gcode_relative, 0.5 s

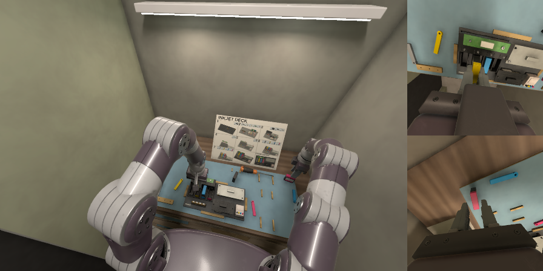R 554 -399 97, 0 0 -100, -97 26 0, 30. L 384 110 121, 0 0 -100, -4 -100 0, 15. Base. Camera 24 13 835, 70 13 -70, 18 -98 0

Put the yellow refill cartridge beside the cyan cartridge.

T2 G91 G1 X-1.6 Y-0.4 Z-10.7 A0.0 B0.0 C0.0 S0.1
